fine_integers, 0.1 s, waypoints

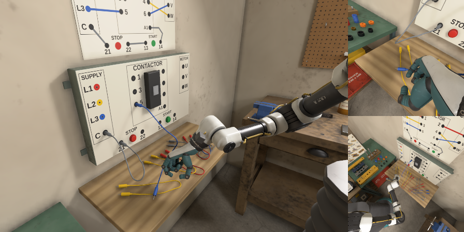R 417 -383 73, 19 36 -91, 87 -49 -2, 12, tips 17 28 106, 18 66 108, 7 44 74, -10 40 66, -21 39 60. Base. Camera 504 130 549, -15 -90 -41, -99 17 -2
41749,-38337,7261,-24817,-14454,-5168,1172,1726,2808,10612,1756,6596,10784,653,4363,7411,-1021,4004,6623,-2146,3930,5963,0,0,0

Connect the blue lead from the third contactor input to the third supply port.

43856,-39062,5808,-24666,-14768,-5077,1106,1762,2882,10644,1720,6588,10791,653,4294,7369,-1024,4005,6655,-2093,3920,5811,12,10,3
